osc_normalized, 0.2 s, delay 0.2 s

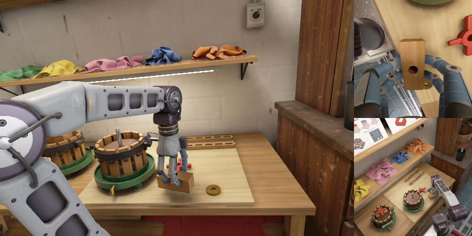R 507 -129 83, 0 0 -100, 96 -29 0, 37, tips 19 -26 146, 18 27 147, -18 27 146, -18 -26 146. Base. Camera -54 -240 458, 94 14 -31, 11 -99 -11

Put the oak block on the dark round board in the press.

[0.053, 0.155, 0.231, 0.009, -0.009, 0.169, 0.65, 0.000, 0.000, 0.000, 0.000, 0.000, 0.000, 0.000, 0.000, 0.000, 0.000, 0.000, 0.000, 0.000, 0.000, 0.000]
